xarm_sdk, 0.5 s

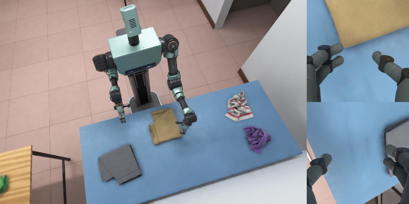R 314 -241 972, 42 -5 -91, 89 -14 42, 85, tips 0 -52 146, 12 51 147, -12 50 147. L 550 193 918, 0 -14 -99, -89 46 -6, 46, tips 0 32 146, 12 -31 147, -12 -31 147. Base. Camera 836 -106 2301, -39 10 -91, 32 95 -4
right.set_servo_cartesian([313.5, -240.9, 972.2, 154.9, -1.0, 81.5])
right.set_gripper_position(575)
right.move_thumb(0.0, -51.9, 145.9)
right.move_index(11.5, 50.5, 146.6)
right.move_middle(-11.5, 50.4, 146.6)
left.set_servo_cartesian([549.8, 193.4, 918.2, -176.3, -7.0, -117.6])
left.set_gripper_position(313)
left.move_thumb(0.0, 32.3, 145.6)
left.move_index(11.5, -31.3, 146.6)
left.move_middle(-11.5, -31.1, 146.6)
base.move(0.0, 0.0, 0.0)

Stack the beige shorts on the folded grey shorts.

right.set_servo_cartesian([313.5, -241.0, 972.2, 154.9, -1.0, 81.5])
right.move_index(11.5, 49.9, 146.8)
right.move_middle(-11.5, 50.8, 146.2)
left.set_servo_cartesian([554.9, 192.0, 905.9, -174.0, -5.3, -138.7])
left.set_gripper_position(314)
left.move_thumb(0.0, 32.5, 145.3)
left.move_index(11.5, -31.2, 147.0)
left.move_middle(-11.5, -31.3, 146.9)
